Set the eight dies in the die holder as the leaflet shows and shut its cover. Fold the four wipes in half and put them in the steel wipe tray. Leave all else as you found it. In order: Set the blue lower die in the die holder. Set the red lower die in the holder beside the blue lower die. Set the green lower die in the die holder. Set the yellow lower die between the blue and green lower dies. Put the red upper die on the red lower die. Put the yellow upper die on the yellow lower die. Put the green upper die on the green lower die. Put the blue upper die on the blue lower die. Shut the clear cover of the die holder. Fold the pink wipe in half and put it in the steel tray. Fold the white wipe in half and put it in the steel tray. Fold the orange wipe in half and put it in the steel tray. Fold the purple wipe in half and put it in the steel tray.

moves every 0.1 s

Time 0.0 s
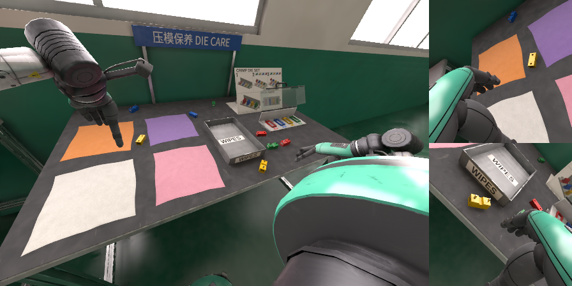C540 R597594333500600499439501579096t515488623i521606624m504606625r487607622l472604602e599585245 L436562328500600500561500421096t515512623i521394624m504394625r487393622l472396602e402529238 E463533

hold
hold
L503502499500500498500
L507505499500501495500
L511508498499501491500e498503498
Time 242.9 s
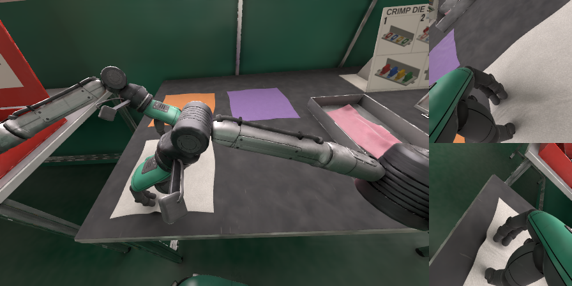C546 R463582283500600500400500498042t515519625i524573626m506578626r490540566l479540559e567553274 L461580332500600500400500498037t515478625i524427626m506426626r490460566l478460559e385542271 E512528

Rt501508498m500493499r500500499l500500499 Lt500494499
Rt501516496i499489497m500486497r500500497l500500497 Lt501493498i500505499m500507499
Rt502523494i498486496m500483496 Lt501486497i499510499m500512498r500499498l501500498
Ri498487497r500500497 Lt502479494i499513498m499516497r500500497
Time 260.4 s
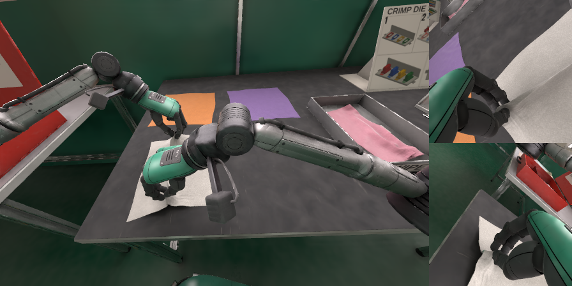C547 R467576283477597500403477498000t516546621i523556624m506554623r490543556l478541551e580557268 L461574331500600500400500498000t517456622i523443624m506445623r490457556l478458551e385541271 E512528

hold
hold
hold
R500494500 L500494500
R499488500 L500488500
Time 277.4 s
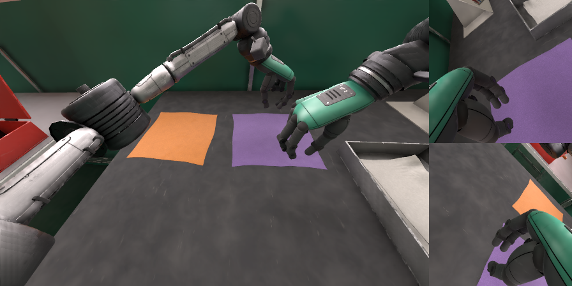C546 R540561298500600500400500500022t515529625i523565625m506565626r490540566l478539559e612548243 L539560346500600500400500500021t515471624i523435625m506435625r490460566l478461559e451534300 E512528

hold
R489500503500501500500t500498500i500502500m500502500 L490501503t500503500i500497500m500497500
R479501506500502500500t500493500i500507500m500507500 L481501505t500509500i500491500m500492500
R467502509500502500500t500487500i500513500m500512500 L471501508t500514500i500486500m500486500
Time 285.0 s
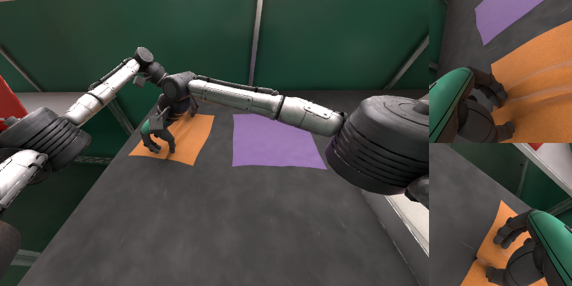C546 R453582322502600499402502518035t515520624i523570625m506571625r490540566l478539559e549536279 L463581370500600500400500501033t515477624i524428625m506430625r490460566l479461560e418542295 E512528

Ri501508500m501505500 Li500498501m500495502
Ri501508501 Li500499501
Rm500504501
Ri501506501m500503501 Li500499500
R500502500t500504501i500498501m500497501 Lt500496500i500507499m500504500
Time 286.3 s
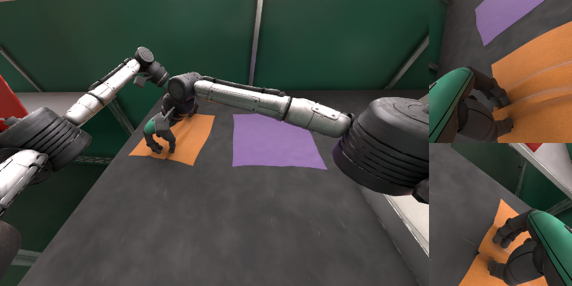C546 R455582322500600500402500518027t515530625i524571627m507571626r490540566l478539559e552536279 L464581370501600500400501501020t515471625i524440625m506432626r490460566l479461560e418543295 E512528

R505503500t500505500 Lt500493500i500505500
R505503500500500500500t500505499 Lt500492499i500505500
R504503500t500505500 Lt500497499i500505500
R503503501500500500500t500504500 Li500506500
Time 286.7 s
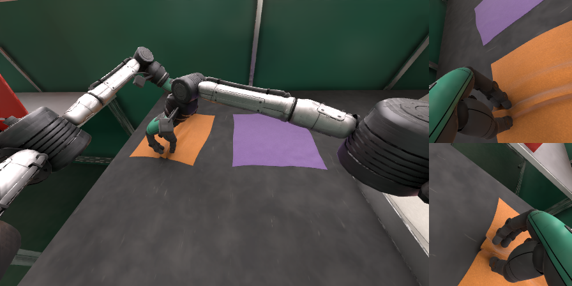C546 R457582322499600500402499518020t515536624i524568626m507573626r490540566l478539559e554537279 L463581370500600500400500501014t515468626i524446626m506432626r490460566l479461560e418542295 E512528

R503503501500500501500 Li500506500
Rt500505500 Li499506498
Lt501488497i498504498m500504499r500500499l500500499
Rt499504500 Lt502480494i498505498m500507498r500500497l500500497
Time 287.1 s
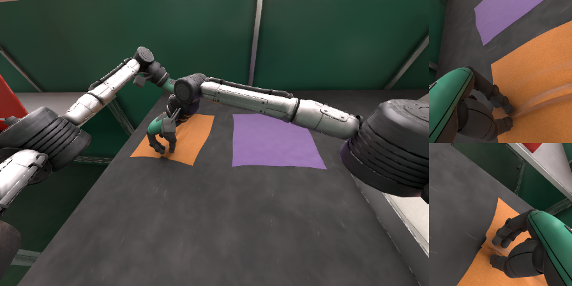C546 R457582322498600500402498518016t516539625i524568626m507572626r490540566l478539559e555537279 L463581370500600500400500501012t515469625i524452625m506433625r490460566l479461560e418542295 E512528

Rt499507500 Lt503475491i498507497m500510496l501500497
Lr500500497
Rt500506497i499496499m500496499 Lt503482493i497509496m499505498r500500497l501499497
Rt501515494i499490498m499490497r500500497l501500498
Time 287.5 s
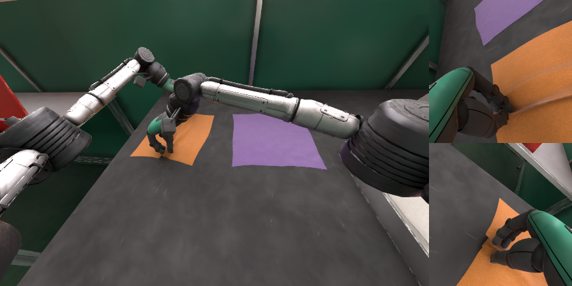C546 R457582322498600500402498518012t515542626i524567626m507572626r490540566l478539559e555537279 L464581371500600500400500501000t514458622i524452625m506442622r490460563l479461557e418543295 E512528

R499503501t502523490i499487497m499487496 Lr500500497
Rt502522491i499489497m499489496l501501497 Lt504484494r500500497l500500498
Rt502518492m500494498r500500497 Li497510496m500503499l500500498
Rl501500498 Lr500499497l500500498
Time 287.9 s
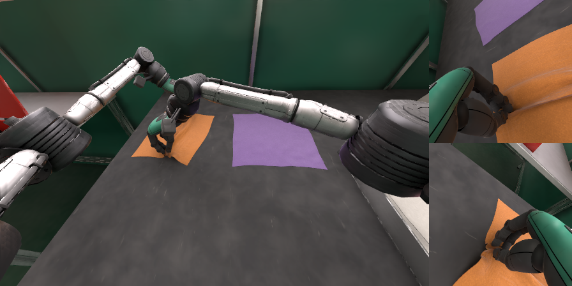C546 R457582322498600500402498518000t515550623i524562625m506562623r490540563l479540557e555537278 L464581370500600500400500501000t513457622i524451625m505442622r490460559l479460554e418542295 E512528

Rr500500497l500500498 Ll500499498
Rr500500497l500500498 Li496510496m500504499
Rl500500498 Lt504484493r499499499
R499500500r500501497l500501498 L499501500m500505499l500499499
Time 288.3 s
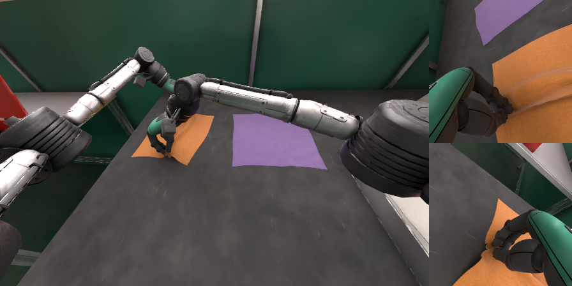C546 R457582322498600500402498518000t515550623i524562625m506562623r490540560l479540554e555537278 L464581370500600500400500501000t513456622i524452625m506442623r490459557l479459551e418542295 E512528

R498499500l500501498 L499500500i496510495r499498499
R497499501r500501498l500501498 L500499500
R497497501r500501498 L500498500t505483493
R497496500l500501499 L500496500
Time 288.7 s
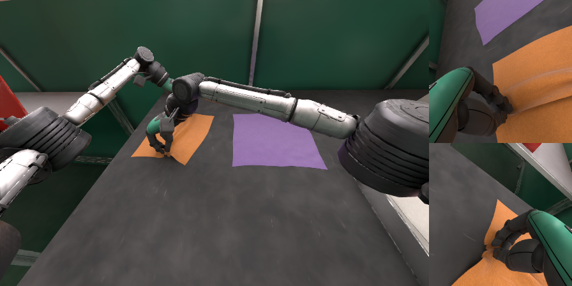C546 R456582322498600500402498518000t515550623i524562625m506562623r490541557l478541552e554537278 L464581370500600500400500501000t512456622i524452625m506442623r490457556l478458551e418542295 E512528

R498495499r500501499 L500494500
R499494499r500501499 L500493500
R499492499 L500493500
R499491500 L500491500
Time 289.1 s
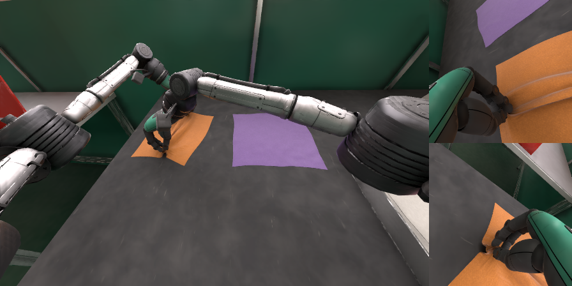C546 R456580322498600500402498518000t515550623i524562625m506562623r490542556l478542551e553536278 L464578370500600500400500501000t512455622i524452625m506442623r490457556l478458551e418541295 E512528

R500490500 L500490500
R500490499 L501490500
R500492499 L501492500
R500496499
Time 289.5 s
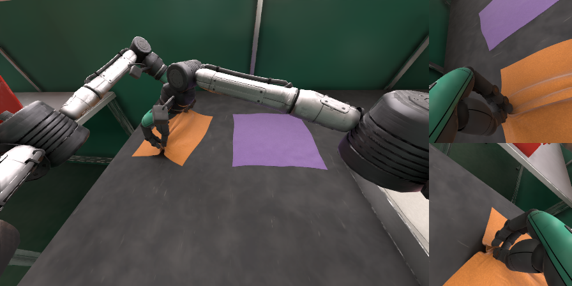C546 R456576322498600500402498518000t515550623i524562625m506562623r490543556l478542551e553534279 L464574370500600500400500501000t512455622i524452625m506442623r490457556l478458551e418540296 E512528

hold
hold
hold
R501493500e501488500 L500493499
R501486500e500480500 L500486499
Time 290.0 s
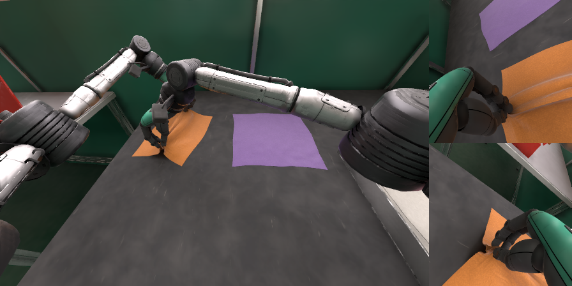C546 R456575322498600500402498518000t515550623i524562625m506562623r490543556l478542551e553533278 L464573370500600499400500501000t512455622i524452625m506442623r490457556l478458551e418539296 E512528

R501478500500500499500e499480499 L500479499
R502475498e499485499 L500476499
R503472498e500486499 L500473499
R504472498500500499500e500482498 L501472499
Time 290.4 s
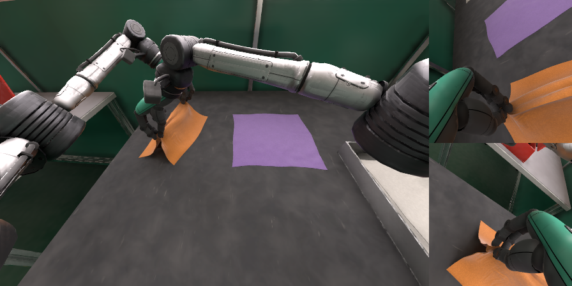C546 R457565322499600500402499518000t515550623i524562625m506562623r490543556l478542551e553525278 L464564370500600500400500501000t512455622i524452625m506442623r490457556l478458551e419535296 E512528

R506474496500499499500e503478497 L503474497500499500500
R508475495500497500500e506482497 L505475496
R512476493500497500500 L507477494500498500500
R515477491500497500500 L508477492500497500500
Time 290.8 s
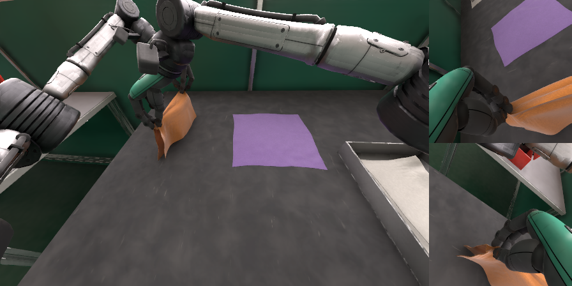C546 R460554320500600500401500516000t515550623i524562625m506562623r490543556l478542551e556518277 L466553368500600500400500499000t512455622i524452625m506442623r490457556l478458551e420531296 E512528

R516480490500496500500 L509480491500497500500
R516483489499496500500 L509482490500497500500
R518487487499495500500 L510488488500497500500
R521492486500495499500 L511492486500497500500
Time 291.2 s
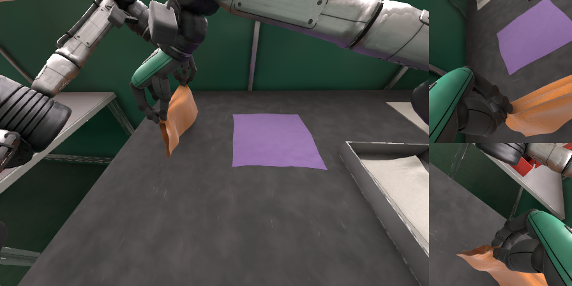C546 R466547316500600500401500511000t515550623i524562625m506562623r490543556l478542551e563516276 L469546365500600500400500495000t512455622i524452625m506442623r490457556l478458551e417530295 E512528

R523496485500495499500 L513496485500497500500
R523498484500494500500e524500494 L513497485500497500500
R523499484499494500500e523502494 L513499484500497500500
R523498484499494500500e522507495 L513499484500497499500e489502495
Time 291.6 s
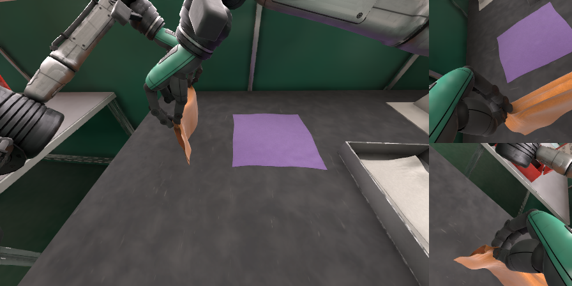C546 R476546310500600501400500503000t515550623i524562625m506562623r490543556l478542551e573517273 L474545359500600500400500491000t512455622i524452625m506442623r490457556l478458551e413532294 E512528

R523499484499494500500e522510494 L513499484500497499500
R523498484500494500500 L512497484500497500500
R523498484500494499500 L513498483500497500500
R524499485500495499500 L513499483499497500500
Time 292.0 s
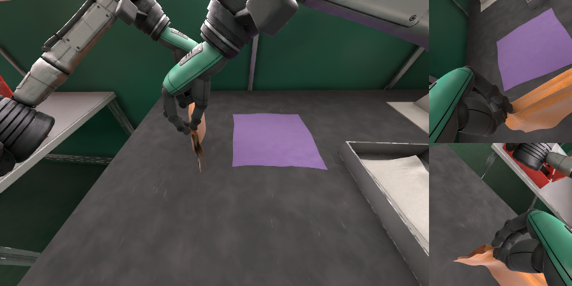C546 R487545303500600500400500493000t515550623i524562625m506562623r490543556l478542551e582520271 L480544351500600500401500486000t512455622i524452625m506442623r490457556l478458551e409532292 E512528

R523499485499495500500 L513499484499497500500
R523499485499494500500 L513499484500497500500
R523499485500494499500 L513498483500497499500
R523498485500494499500 L513498483500497499500
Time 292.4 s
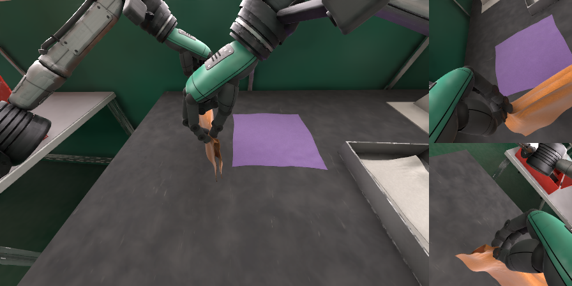C546 R497545296500600500401500485000t515550623i524562625m506562623r490543556l478542551e590523266 L486544344500600500402500481000t512455622i524452625m506442623r490457556l478458551e408533291 E512528

R523498485499494500500e518502488 L513498483500497500500
R522499486499495500500 L512499483500497500500
R518499488499496499500 L510499486500497500500
R513498491500496499500 L508499490
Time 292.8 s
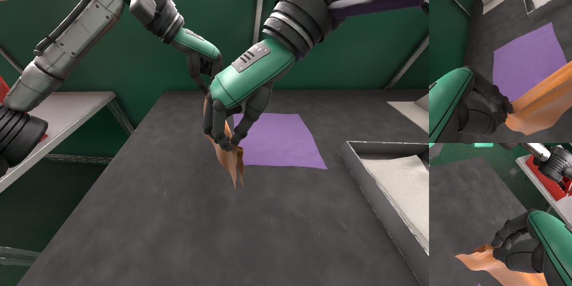C546 R505544291500600500402500478000t515550623i524562625m506562623r490543556l478542551e597524262 L491543337500600500403500477000t512455622i524452625m506442623r490457556l478458551e407533291 E512528

R506499495 L504499495
hold
R500500500499500500500
hold
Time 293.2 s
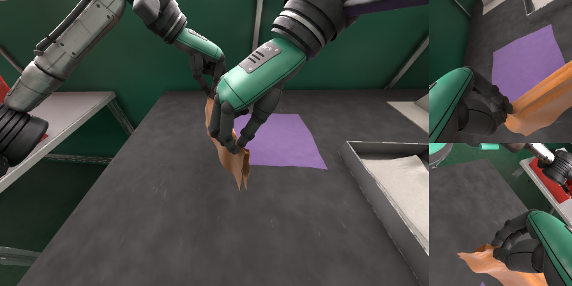C547 R507544289500600500403500476000t515550623i524562625m506562623r490543556l478542551e598524261 L492543336500600500403500476000t512455622i524451625m506442623r490457556l478458551e407533291 E512528

hold
hold
hold
hold
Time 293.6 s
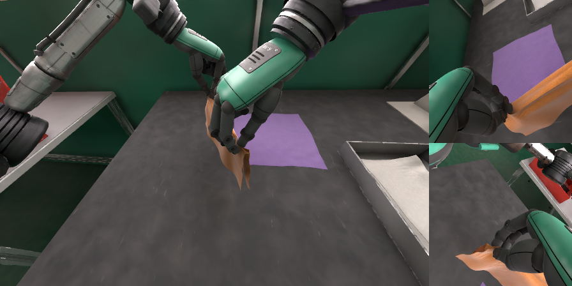C546 R507544290500600499403500476000t515550623i524562625m506562623r490543556l478542551e598524261 L492543336500600500403500476000t512455622i524451625m506442623r490457556l478458551e407533291 E512528

hold
hold
hold
hold
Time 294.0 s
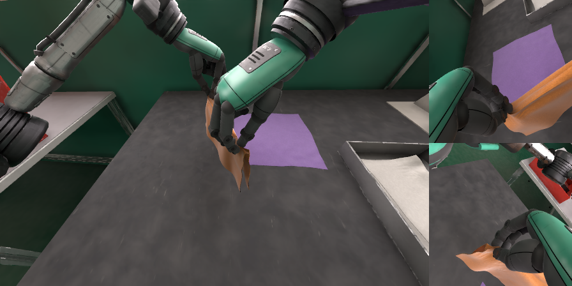C546 R507544290500600499403500476000t515550623i524562625m506562623r490543556l478542551e598524261 L492543336500600500403500476000t512455622i524451625m506442623r490457556l478458551e407533291 E512528

hold
hold
hold
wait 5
B500499494
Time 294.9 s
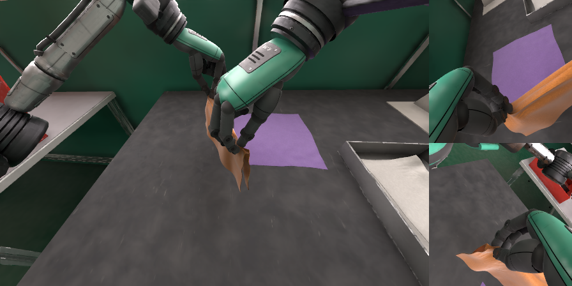C546 R507544290500600499403500476000t515550623i524562625m506562623r490543556l478542551e598524261 L492543336500600500403500476000t512455622i524451625m506442623r490457556l478458551e407533291 E512528

B501496480
B501493464
B501490449
B501488438
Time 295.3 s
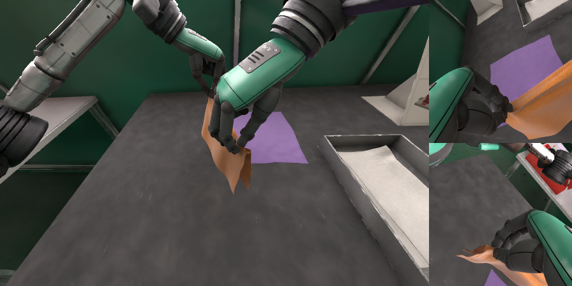C547 R507544290501600499403500476000t515550623i524562625m506562623r490543556l478542551e598524261 L492543336500600500403500476000t512455622i524452625m506442623r490457556l478458551e407533291 E512528

B501487433
L500499499 B501487433
B501488438
B501490448
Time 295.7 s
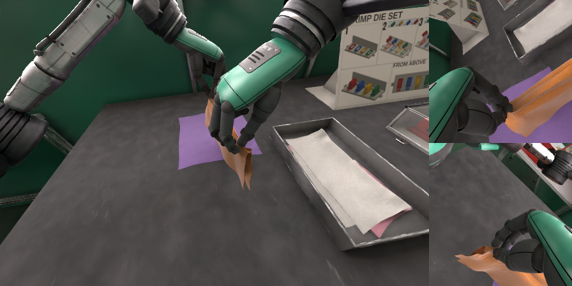C546 R507544290500600499403500476000t515550623i524562625m506562623r490543556l478542551e598524261 L492543336500600500403500476000t512455622i524452625m506442623r490457556l478458551e407533291 E512528

B500493463
B500496481
hold
hold
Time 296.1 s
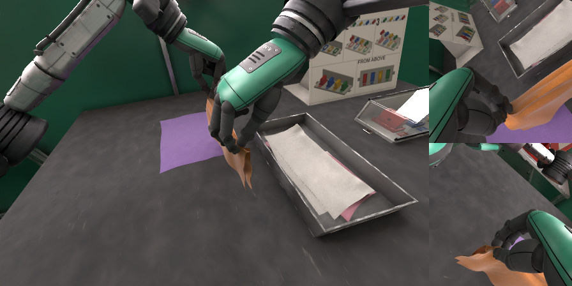C546 R507544290500600500403500476000t515550623i524562625m506562623r490543556l478542551e598524261 L492543336500600500403500476000t512455622i524452625m506442623r490457556l478458551e407533291 E512528

hold
hold
hold
hold
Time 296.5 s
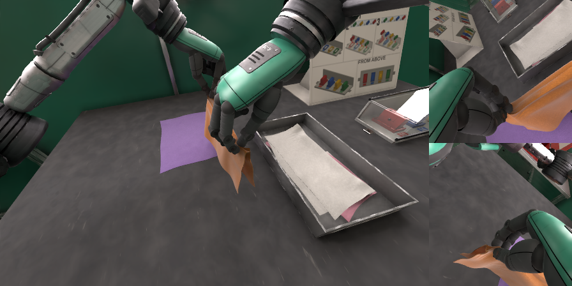C546 R507544290500600499403500476000t515550623i524562625m506562623r490543556l478542551e598524261 L492543336500600500403500476000t512455622i524452625m506442623r490457556l478458551e407533291 E512528

hold
hold
hold
hold
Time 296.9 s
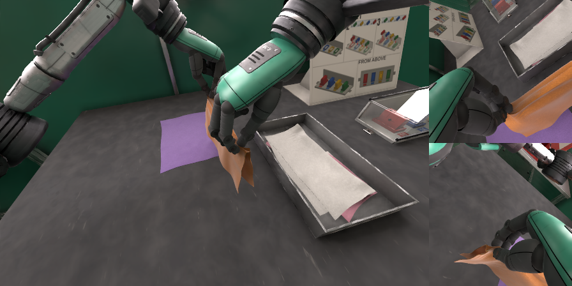C547 R507544290500600499403500476000t515550623i524562625m506562623r490543556l478542551e598524261 L492543336500600500403500476000t512455622i524452625m506442623r490457556l478458551e407533291 E512528

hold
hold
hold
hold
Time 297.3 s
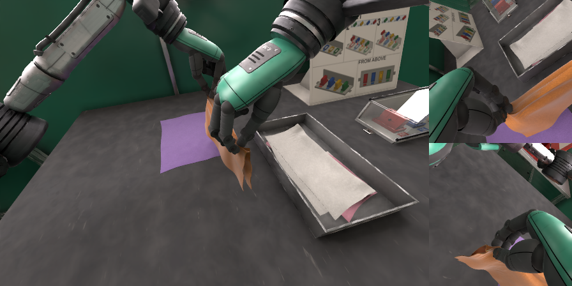C546 R507544290500600499403500476000t515550623i524562625m506562623r490543556l478542551e598524261 L492543336500600500403500476000t512455622i524452625m506442623r490457556l478458551e407533291 E512528

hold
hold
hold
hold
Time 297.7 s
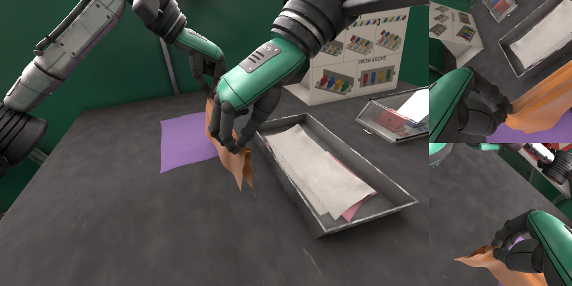C546 R507544290500600499403500476000t515550623i524562625m506562623r490543556l478542551e598524261 L492543336500600500403500476000t512455622i524452625m506442623r490457556l478458551e407533291 E512528

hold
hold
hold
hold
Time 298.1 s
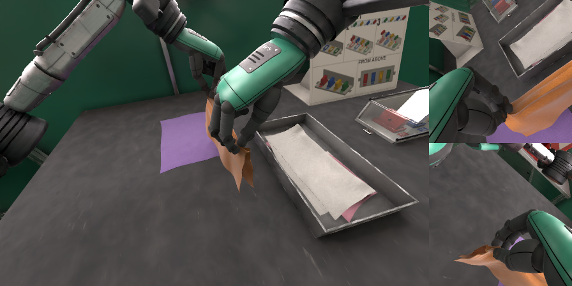C546 R507544290500600499403500476000t515550623i524562625m506562623r490543556l478542551e598524261 L492543336500600500403500476000t512455622i524452625m506442623r490457556l478458551e407533291 E512528

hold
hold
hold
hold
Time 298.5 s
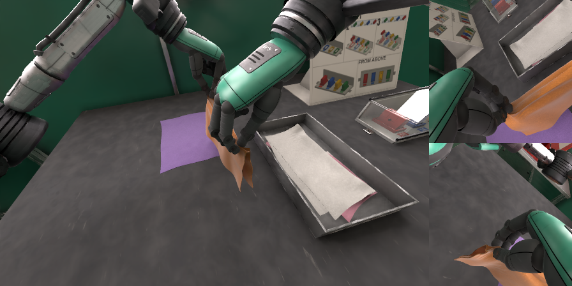C546 R507544290500600499403500476000t515550623i524562625m506562623r490543556l478542551e598524261 L492543336500600500403500476000t512455622i524452625m506442623r490457556l478458551e407533291 E512528

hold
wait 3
R505500497 L505500497
R510501494 L510500495
R516501491 L516501492
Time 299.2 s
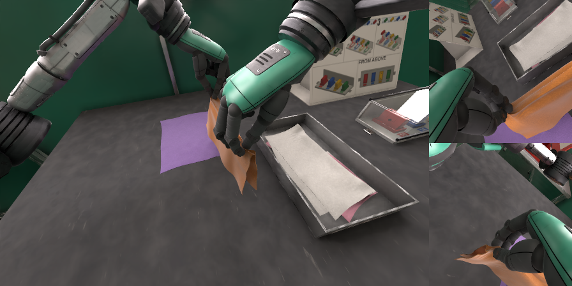C547 R510544288500600499403500476000t515550623i524562625m506562623r490543556l478542551e600525260 L495543334500600500403500476000t512455622i524452625m506442623r490457556l478458551e408533291 E512528

R520501490 L520501490
R521502489 L521501489
R521503489 L521501490
R521502489 L521501490
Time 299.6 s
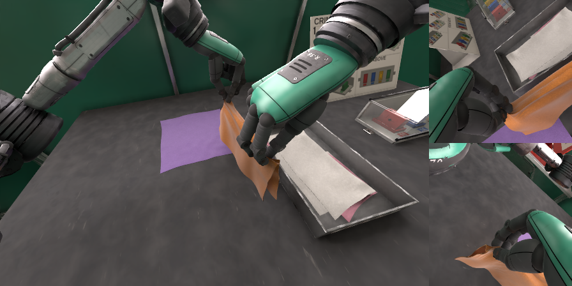C546 R518545284500600500403500476000t515550623i524562625m506562623r490543556l478542551e606527253 L503544331500600500403500476000t512455622i524452625m506442623r490457556l478458551e412533293 E512528

R521502490e515501481 L521501490
R521502490 L521501489
R520502489 L521502489
R520502489 L521502490
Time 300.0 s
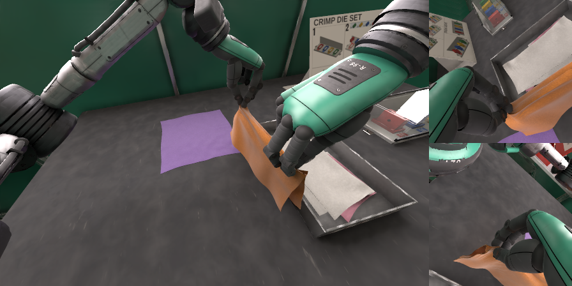C546 R527547280500600500403500476000t515550623i524562625m506562623r490543556l478542551e612529245 L513545326500600500403500476000t512455622i524452625m506442623r490457556l478458551e417533296 E512528

R521503492 L521502492
R521505496 L521505496500499500500
R521507500 L521508500500499501500e516497505
R520509503 L520509503500500501500
